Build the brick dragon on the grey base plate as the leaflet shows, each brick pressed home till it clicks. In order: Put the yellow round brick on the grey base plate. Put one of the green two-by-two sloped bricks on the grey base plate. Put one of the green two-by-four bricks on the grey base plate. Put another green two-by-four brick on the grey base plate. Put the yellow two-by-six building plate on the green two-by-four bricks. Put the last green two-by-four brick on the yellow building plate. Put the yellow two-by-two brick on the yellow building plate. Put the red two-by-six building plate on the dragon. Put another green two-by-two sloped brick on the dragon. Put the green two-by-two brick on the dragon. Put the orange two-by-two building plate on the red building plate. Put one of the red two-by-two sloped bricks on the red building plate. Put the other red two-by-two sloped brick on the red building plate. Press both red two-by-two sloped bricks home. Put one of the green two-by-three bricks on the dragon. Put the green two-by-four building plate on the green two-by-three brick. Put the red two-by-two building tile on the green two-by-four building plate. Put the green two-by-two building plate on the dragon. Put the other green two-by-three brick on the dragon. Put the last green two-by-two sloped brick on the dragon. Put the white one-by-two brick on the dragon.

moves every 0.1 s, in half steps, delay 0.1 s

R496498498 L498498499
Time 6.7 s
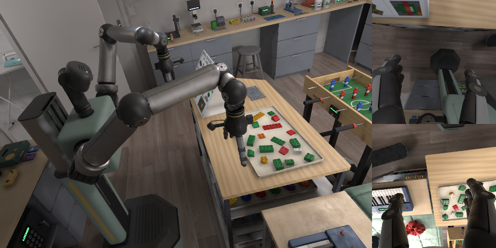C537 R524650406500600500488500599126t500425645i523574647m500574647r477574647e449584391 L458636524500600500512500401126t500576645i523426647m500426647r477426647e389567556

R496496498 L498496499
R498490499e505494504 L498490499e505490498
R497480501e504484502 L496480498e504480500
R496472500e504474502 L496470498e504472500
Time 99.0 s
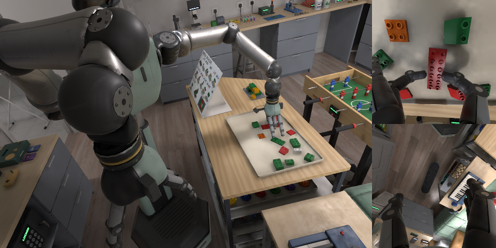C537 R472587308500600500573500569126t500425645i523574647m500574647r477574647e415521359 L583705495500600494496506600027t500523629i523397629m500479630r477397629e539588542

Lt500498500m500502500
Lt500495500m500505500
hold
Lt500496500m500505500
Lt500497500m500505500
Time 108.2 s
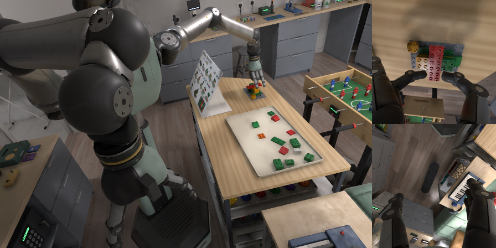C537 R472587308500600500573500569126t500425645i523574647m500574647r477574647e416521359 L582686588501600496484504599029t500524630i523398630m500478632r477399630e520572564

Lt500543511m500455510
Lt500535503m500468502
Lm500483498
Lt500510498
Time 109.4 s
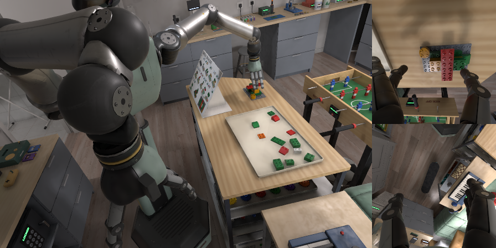C537 R472587308500600500573500569126t500425645i523574647m500574647r477574647e416521359 L580683578501600497502503600109t500565645i523398629m500438647r477398629e516568567

L482502428500538500500t500494500m500511500
L482504428500536500500t500494500m500511500
L482506428500536500500t500493500m500511500
L482506428500538500500t500492499m500512500
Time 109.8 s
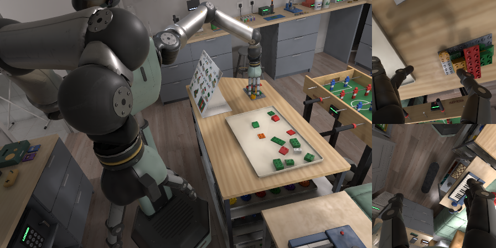C537 R472587308500600500573500569126t500425645i523574647m500574647r477574647e416521359 L576684562500600497530503595089t500557646i523398629m500451647r477398629e515566567

L481506429502538499500t500492499m500512500
L482508431502536499500t500491500m500510500
L482508428500536500500t500491500m500505500
L483508430500536500500t500491500m500504500
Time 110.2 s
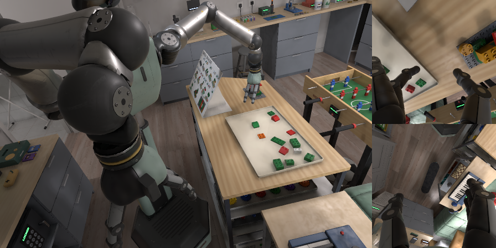C537 R472587308500600500573500569126t500425645i523574647m500574647r477574647e416521359 L573686544500600499558501581065t500548645i523398629m500465647r477398629e518566565

L482506428500538500500t500491500m500502500
L482506428500536500500t500491500
L483508430500536500500t500498500m500505499
L483508430502536499500t500491498i500502502m500516496r500503502
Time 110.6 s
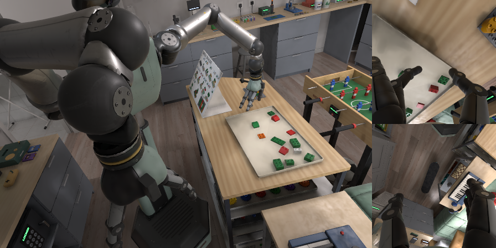C537 R472587308500600500573500569126t500425645i523574647m500574647r477574647e416521359 L570688528499600499578501562054t500539645i523398629m500467647r477398629e522569562

L482508431502536499500t500498500i500500499m500499500r500500499
L482508428499538498500t500497499m500499500r500499499
L482508428499538498500t500499501m500491502
L482508431500534500500i500496496
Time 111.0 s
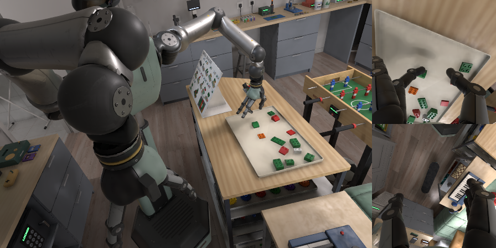C537 R472587308500600500573500569126t500425645i523574647m500574647r477574647e416521359 L566690513500600500593500538046t500535645i523401632m500471646r477398629e528574558

L485518442500530500500i500496496
L490528455499524498500t500499500i500496496m500499500
L492520477500512500500
hold
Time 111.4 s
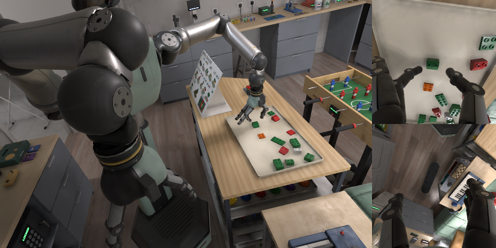C537 R472587308500600500573500569126t500425645i523574647m500574647r477574647e416521359 L564694501500600500598500519049t500534645i523401632m500468647r477397629e532579553

hold
Li500496496
hold
hold
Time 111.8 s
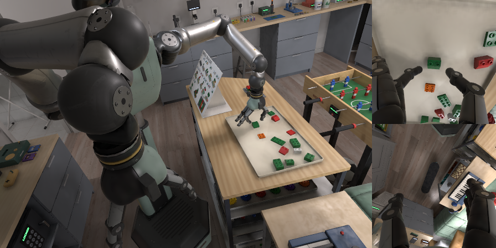C537 R472587308500600500573500569126t500425645i523574647m500574647r477574647e416521359 L564695501499600500598501517048t500534645i523402633m500468647r477397629e532580553

L497510499t500496500m500504500
L496522500t500493500m500507500
L496524502t500490500m500510500
L498520501t500488500m500511500
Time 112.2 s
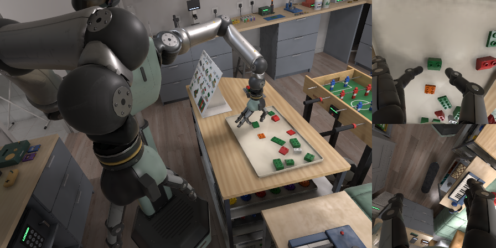C537 R472587308500600500573500569126t500425645i523574647m500574647r477574647e416521359 L564698501499600500598501518041t500530645i523402633m500472647r477397629e533582552

L497514499t500494499i500496497m500509498r500501501
L497506499t500499500i500496496m500501500r500500501
Lt500493498i500497497m500511497r500502502
Lt500484494i500501501m500523491r500505504
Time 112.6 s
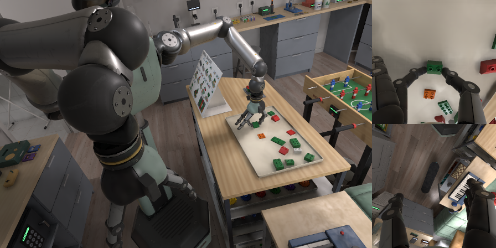C537 R472587308500600500573500569126t500425645i523574647m500574647r477574647e416521359 L564701500499600500598501518029t500525645i523399631m500478646r477397629e534583551

L498498501t500475490i500506505m500535483r500507506
L498492501t500476490r500507506
L496472502i500506505r500505504
L497454506501496497500i500506505m500533484r500504503
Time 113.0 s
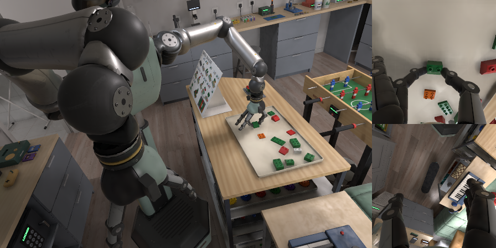C537 R472587308500600500573500569126t500425645i523574647m500574647r477574647e416521359 L564700501499600500598501518025t500522644i523404635m500480646r477406636e533582552

L500454522499478498500t500478491i500507505r500504503
L504462543500458500500
L509474556501446502500
L509486561501442502500i500504502m500532485r500501501e479482525
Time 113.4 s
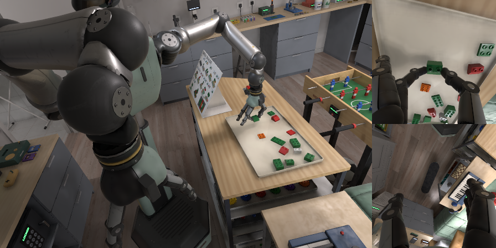C537 R472587308500600500573500569126t500425645i523574647m500574647r477574647e416521359 L564692505500600500594500533025t500522644i523410639m500480646r477410639e530577556

L509490561500442500500
L508490559500444500500t500479492i500504502
L508490562500444500500i500505502
L508488562500444500500
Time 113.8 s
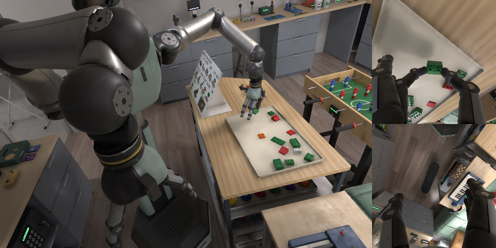C537 R472587308500600500573500569126t500425645i523574647m500574647r477574647e416521359 L567690519500600500571500571025t500522644i523414641m500480646r477411640e525572560

L508488559500444500500i500505502m500531485
L508490562502442499500i500505502
L508490563502442499500
L509490561500442500500e482498514
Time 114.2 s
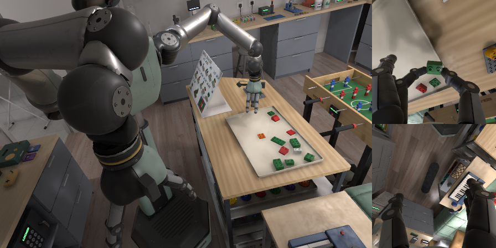C537 R472587308500600500573500569126t500425645i523574647m500574647r477574647e416521359 L569688532500600500534500594025t500522644i523420644m500480646r477411640e520568564

L509488561500442500500
L509488561500444500500
L508490563500442500500
L507490560500444500500
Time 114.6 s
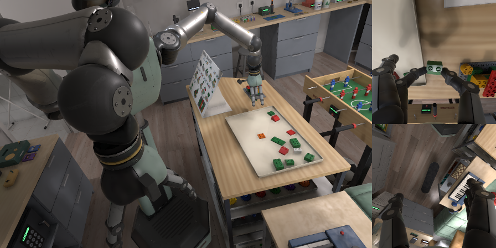C537 R472587308500600500573500569126t500425645i523574647m500574647r477574647e416521359 L572686548500600500486500599025t500522644i523422645m500480646r477411640e516567567

L508488559500444500500
L508488559502444499500
L508490562502442499500
L508490562500442500500
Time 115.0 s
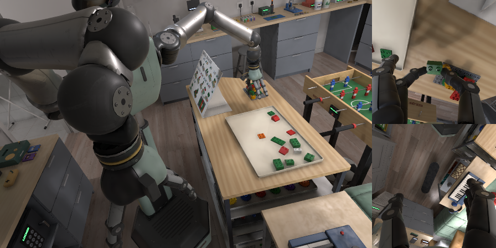C537 R472587308500600500573500569126t500425645i523574647m500574647r477574647e416521359 L574684559500600500449500586025t500522644i523422645m500480646r477411640e514566568

L508490562500442500500
L509492561500444500500
L509494561500444500500
L508494559500444500500
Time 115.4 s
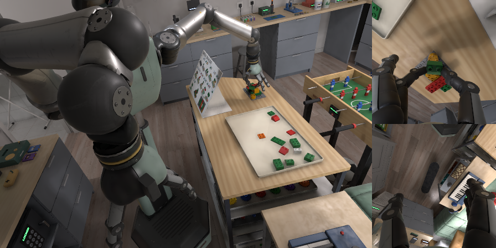C537 R472587308500600500573500569126t500425645i523574647m500574647r477574647e416521359 L577682575500600500415500552025t500522644i523422645m500480646r477411640e514568568

L508494562502442499500
L509496561502442499500
L508498563500442500500
L508500559500446500500
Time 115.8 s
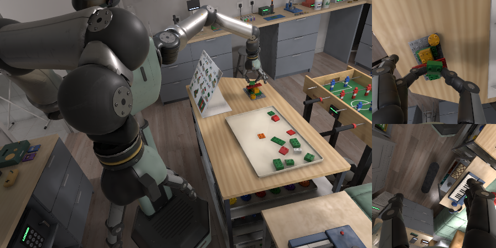C537 R472587308500600500573500569126t500425645i523574647m500574647r477574647e416521359 L579682587500600500401500516025t500522644i523422645m500480646r477411640e516570567

L504512543502460499500
L501522524502476499500
L500514509500490500500
hold
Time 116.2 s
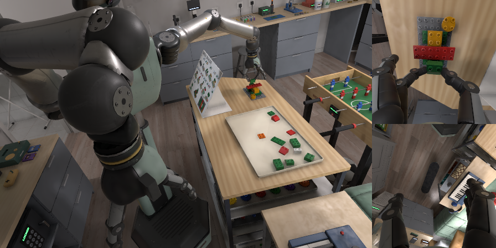C537 R472587308500600500573500569126t500425645i523574647m500574647r477574647e416521359 L580685596500600500401500484025t500522644i523422645m500480646r477411640e521576564

hold
hold
hold
hold
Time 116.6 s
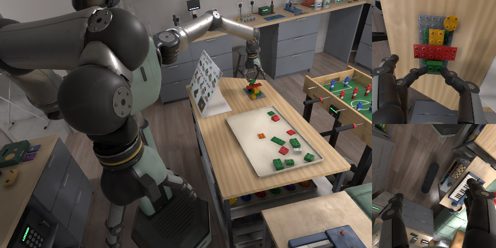C537 R472587308500600500573500569126t500425645i523574647m500574647r477574647e416521359 L580685596500600500401500484025t500522644i523422645m500480646r477411640e521576564

L496500502503500496500
L496504505503500494500
L495508503
L496512500
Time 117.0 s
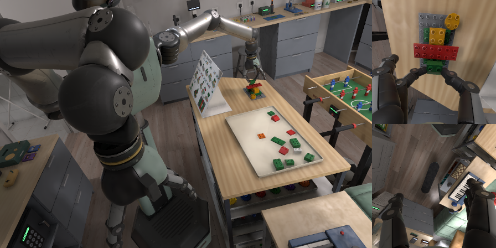C537 R472587308500600500573500569126t500425645i523574647m500574647r477574647e416521359 L580686597502600501401502484025t500522644i523422645m500480646r477411640e519575565

L499512498
L499510498
hold
hold
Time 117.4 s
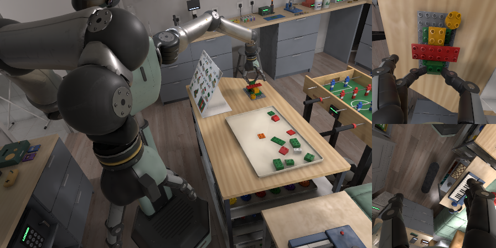C537 R472587308500600500573500569126t500425645i523574647m500574647r477574647e416521359 L580688597503600502401503484025t500522644i523422645m500480646r477411640e520576565

hold
L499500498t500478491m500532485
L499496498
hold
L498498496503500501500
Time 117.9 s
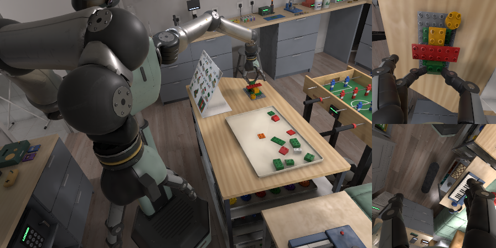C537 R472587308500600500573500569126t500425645i523574647m500574647r477574647e416521359 L580688597502600501401503484025t500522644i523422645m500480646r477411640e520576565

L498500496
L498502496
L497502499
hold
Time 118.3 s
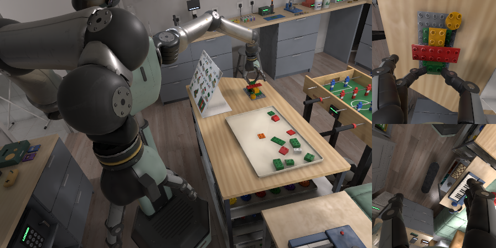C537 R472587308500600500573500569126t500425645i523574647m500574647r477574647e416521359 L581689596502600503401502484025t500522644i523422645m500480646r477411640e520576564

hold
L497506499497500499500
L497512499
L497514499
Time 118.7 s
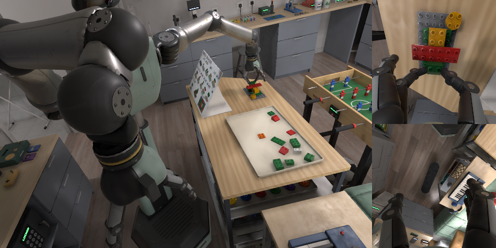C537 R472587308500600500573500569126t500425645i523574647m500574647r477574647e416521359 L581689597502600502401503484025t500522644i523422645m500480646r477411640e520577564

L499514498
hold
L499512498498500501500t500478491m500534484
L499506498
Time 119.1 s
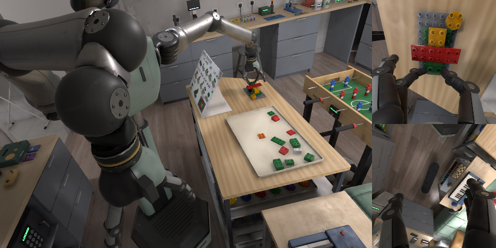C537 R472587307500600500573500569126t500425645i523574647m500574647r477574647e416521359 L580690597503600502401503483025t500522644i523422645m500479646r477411640e521577564

L499500498
hold
hold
L497500499
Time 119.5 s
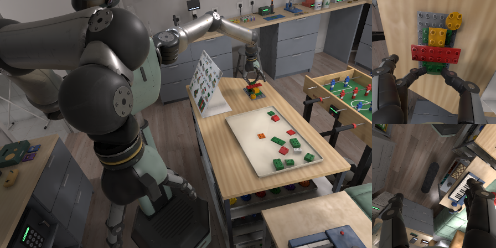C537 R472587308500600500573500569126t500425645i523574647m500574647r477574647e416521359 L581690597502600501401502483025t500522644i523422645m500480646r477411640e521577564

hold
Lt500483494m500526489
Lt500494498m500510497
Lt500501500m500500501
L497500499m500499500
hold
Lt500501500m500500499
L497498499t500503500i500498499m500497500r500499499
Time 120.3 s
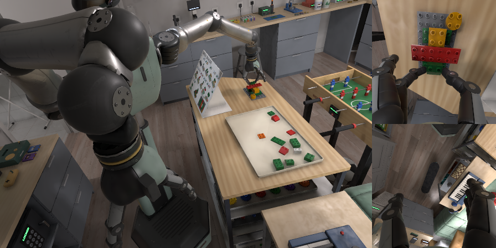C537 R472587308500600500573500569126t500425645i523574647m500574647r477574647e416521359 L581690597502600501401502483029t500524644i523422645m500477646r477411640e521577564

Lt500504500m500496500
L497494499t500504500m500496500
L499474494500502500500t500502500i500492496r500495497
L499458480500508500500t500501500i500487493r500491494e486490512
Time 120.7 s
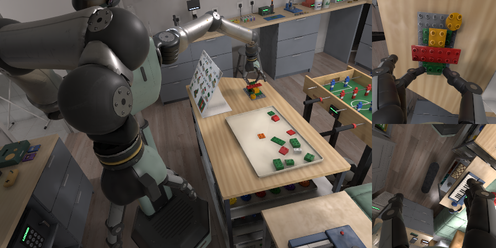C537 R472587308500600500573500569126t500425645i523574647m500574647r477574647e416521359 L581688596502600501401502484037t500528644i523420644m500473646r477410639e520576565

L503466446500524500500t500501500i500482489r500490492
L511484409500540500500i500485490
L515496386500552500500i500489492
L515500379500554500500i500493495
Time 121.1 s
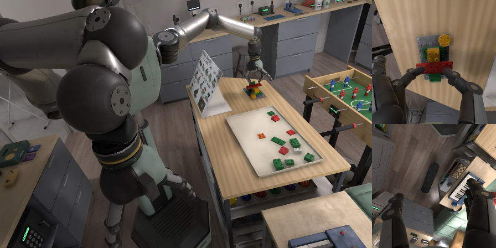C537 R472587308500600500573500569126t500425645i523574647m500574647r477574647e416521359 L584683578503600501401503511038t500529644i523402633m500473646r477404635e517573566

L515504379500554500500
L515504379500554500500
L515504379498554501500
L514504377498554501500
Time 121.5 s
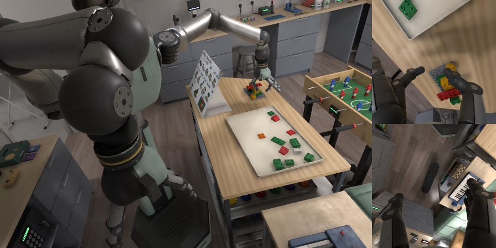C537 R472587308500600500573500569126t500425645i523574647m500574647r477574647e416521359 L588685551502600500414502550038t500529644i523398630m500473646r477404635e522574562

L516506381500552500500
L516506381500552500500
L516506376500554500500
L514504377500554500500
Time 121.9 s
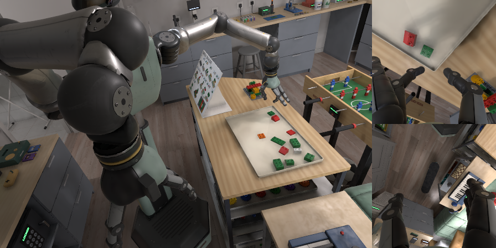C537 R472587308500600500573500569126t500425645i523574647m500574647r477574647e416521359 L592687524501600499441502581038t500529644i523398630m500473646r477404635e532579553

L515504382500554500500
L517504378500554500500
L516504376500554500500
L516504376500554500500e546524410
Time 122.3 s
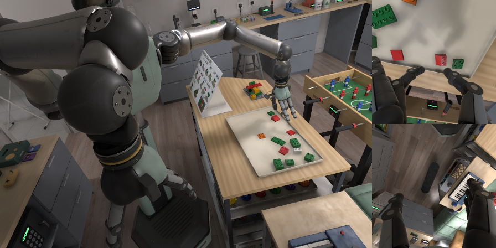C537 R472587308500600500573500569126t500425645i523574647m500574647r477574647e415521359 L596688498500600499478501598038t500529644i523398630m500473646r477404635e541586539

L514506377502554499500
L515502379501554497500
L514504377500554500500
L515504379500554500500
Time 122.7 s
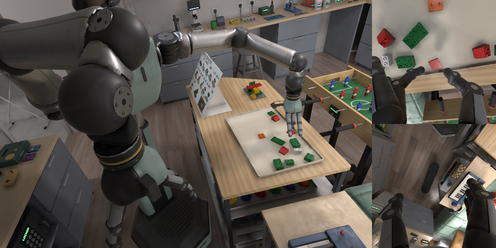C537 R472587308500600500573500569126t500425645i523574647m500574647r477574647e415521359 L600690471500600499519501598038t500529644i523398630m500473646r477404635e550590518

L514504377499554498500i500500499
L515506379499552498500
L515506386502550499500i500499499
L512506390502548499500
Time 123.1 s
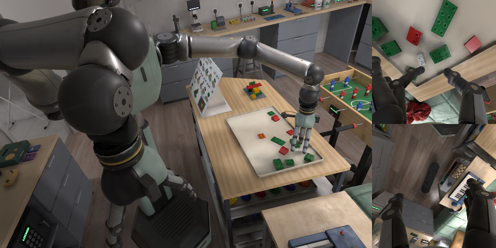C537 R472587308500600500573500569126t500425645i523574647m500574647r477574647e415521359 L604691448499600499552501585038t500529644i523399630m500473646r477404635e552593497

L508514417499538498500
L503524446499524498500e454526375
L501516477499512498500e465522421
Le482512466
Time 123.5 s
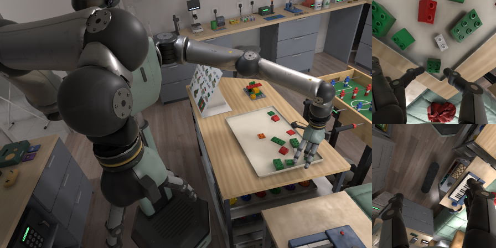C537 R472587307500600500573500569126t500425645i523574647m500574647r477574647e415521359 L606696431499600500572501569038t500529644i523397629m500473646r477404635e546596466

hold
hold
hold
hold
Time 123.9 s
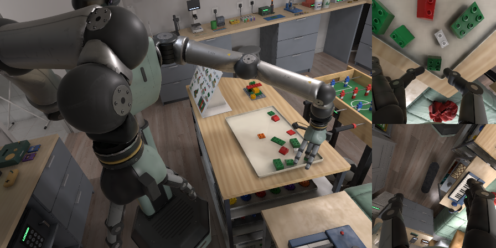C537 R472587308500600500573500569126t500425645i523574647m500574647r477574647e415521359 L607696431499600500572501569038t500529644i523397629m500473646r477404635e544597463

L489506506
L486516507
L489520508e491518491
L494514505e484520479
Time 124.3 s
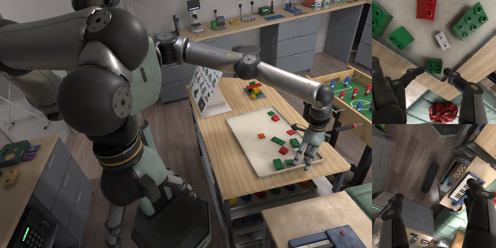C537 R472587308500600500573500569126t500425645i523574647m500574647r477574647e415521359 L606699432499600500572501569038t500529644i523397629m500473646r477404635e544598463

L494508501e485516481
L492504502e491510487
Le495506494
hold
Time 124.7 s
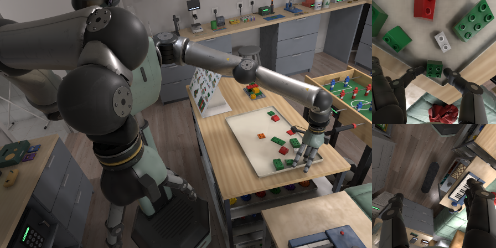C537 R472587308500600500573500569126t500425645i523574647m500574647r477574647e415521359 L606701432499600500572501569038t500529644i523397629m500473646r477404635e542601461

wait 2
L492496502
hold
Lt500498501m500502501r500494494
Lt500494501m500506501
Lt500491500m500504500
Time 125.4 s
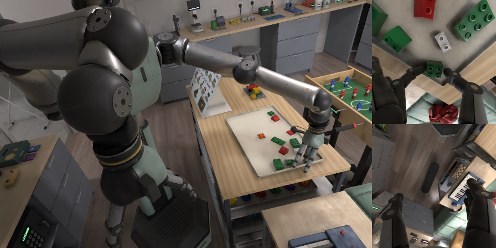C537 R472587308500600500573500569126t500425645i523574647m500574647r477574647e415521359 L606701432499600500572501569038t500529644i523397629m500473646r477404635e542601461

Lt500495500m500505500
Lt500495500m500505500
Lt500493498i500503502m500514496r500496497
Lt500484494i500506505m500527489r500499499
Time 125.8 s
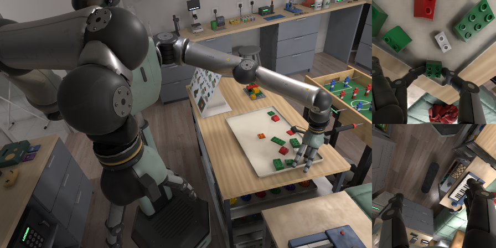C537 R472587308500600500573500569126t500425645i523574647m500574647r477574647e415521359 L606701432499600500572501569029t500523645i523397629m500477647r477402633e542601461

Lt500478490i500506505m500534483r500503502
Lt500480492i500506505m500530486r500507505
Lt500480492i500506505r500506505
Lt500481493i500507505m500530487r500507505
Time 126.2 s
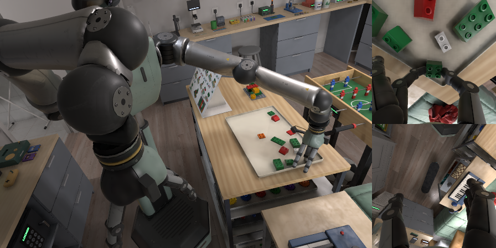C537 R472587308500600500573500569126t500425645i523574647m500574647r477574647e415521359 L606701432499600500572501569025t500522644i523403634m500479646r477404635e542601461

L493492504i500507504r500507504
L493480504i500507504m500529487r500505504e516480521
L491462505i500507504r500506503e527464542
L489454526500502500500t500482493i500507504r500507504e534460573
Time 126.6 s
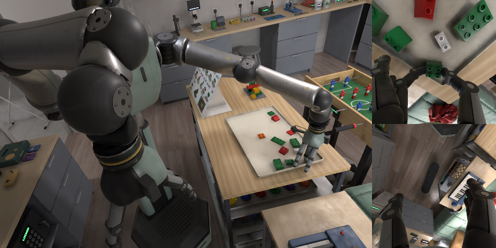C537 R472587307500600500573500569126t500425645i523574647m500574647r477574647e415521359 L606700431499600500572500569025t500522645i523411639m500479646r477412640e544599463

L484454560500508500500i500507504r500504502e539460608
L482464591500510500500i500507504r500504502e532466625
L480478608500512500500r500503501e518474624
L477488616500514500500
